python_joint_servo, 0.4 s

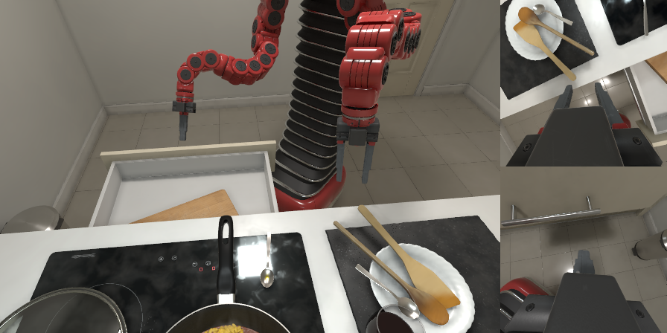R joints 36 6 -29 27 -26 -35 -68, 638 -204 39, 50 29 -82, 50 -87 0, 0. L joints 77 34 -35 7 -2 -36 17, 638 453 264, 16 22 -96, 44 -89 -13, 44. Torso joints 643. Camera 1129 574 756, -53 -47 -71, -65 76 -2
right.servo_j([0.620, 0.096, -0.499, 0.468, -0.460, -0.615, -1.192])
right.gripper.move(0.000)
left.servo_j([1.353, 0.585, -0.603, 0.114, -0.027, -0.632, 0.298])
left.gripper.move(0.044)
torso.move(0.643)

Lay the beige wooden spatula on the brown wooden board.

right.servo_j([0.619, 0.097, -0.496, 0.469, -0.457, -0.619, -1.189])
left.servo_j([1.325, 0.522, -0.648, 0.131, -0.453, -0.612, 0.537])
